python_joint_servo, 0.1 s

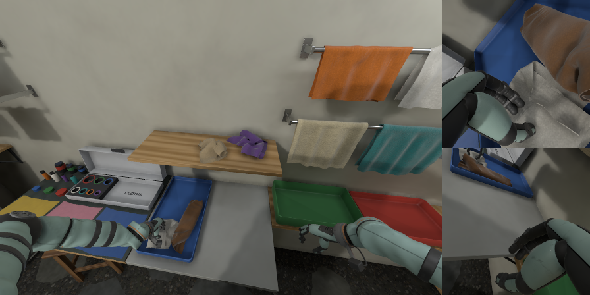R joints 23 69 -48 109 94 -45 -3, 373 -249 172, -13 11 -99, 67 74 0, 30, tips 13 18 104, 18 61 105, 4 61 105. L joints 40 61 -93 90 8 -39 117, 401 343 23, 0 0 -100, -100 -5 0, 24, tips 13 -21 104, 18 -58 105, 3 -58 105. Torso joints 402. Base. Head 9 36. Camera 84 13 770, 80 12 -59, 15 -99 0
right.servo_j([0.399, 1.205, -0.831, 1.894, 1.649, -0.785, -0.052])
right.gripper.move(0.030)
right.move_thumb(0.013, 0.018, 0.104)
right.move_index(0.018, 0.061, 0.105)
right.move_middle(0.004, 0.061, 0.105)
left.servo_j([0.697, 1.069, -1.624, 1.565, 0.146, -0.684, 2.035])
left.gripper.move(0.024)
left.move_thumb(0.013, -0.021, 0.104)
left.move_index(0.018, -0.058, 0.105)
left.move_middle(0.003, -0.058, 0.105)
torso.move(0.402)
base.move(0.000, 0.000, 0.000)
head.move(0.149, 0.621)

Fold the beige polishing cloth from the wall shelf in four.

left.servo_j([0.698, 1.050, -1.620, 1.575, 0.166, -0.717, 2.033])
head.move(0.149, 0.622)
